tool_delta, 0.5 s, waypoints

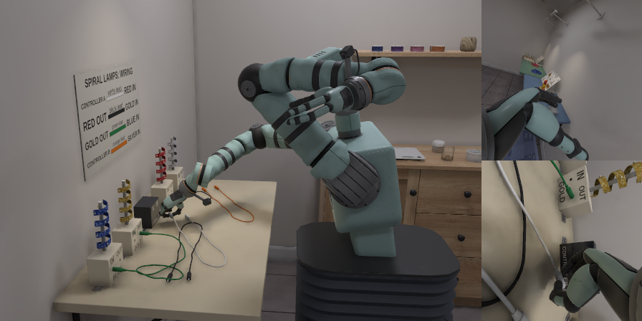R -250 640 1479, -21 87 44, -90 0 -44, 2, tips 15 27 90, 15 48 91, 6 37 58. L 97 151 842, -94 30 15, 15 -4 99, 81, tips 13 10 103, 18 -89 104, 3 -89 105. Base. Camera 659, 0 28 96, 100 0 0

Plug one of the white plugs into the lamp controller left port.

R494485452485499475498t501503499i501496498m500501496 L500500500500500500500t500500500 B500500500
